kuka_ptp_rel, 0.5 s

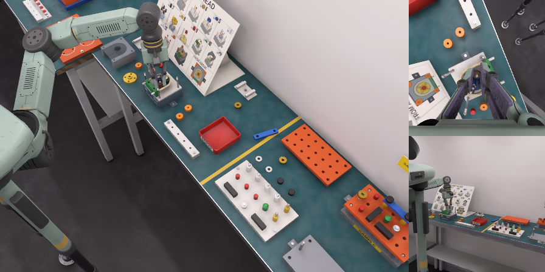R joints -43 100 77 96 66 99 77, 700 -86 97, -15 -15 -98, -72 69 0, 14. Torso joints 568. Base. Camera 44 -779 1144, 44 34 -83, 58 -81 -3

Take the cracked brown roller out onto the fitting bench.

PTP_REL {A1 0.70, A2 2.11, A3 -2.12, A4 -2.18, A5 -2.07, A6 2.39, A7 0.53}
GRIP(7.8)
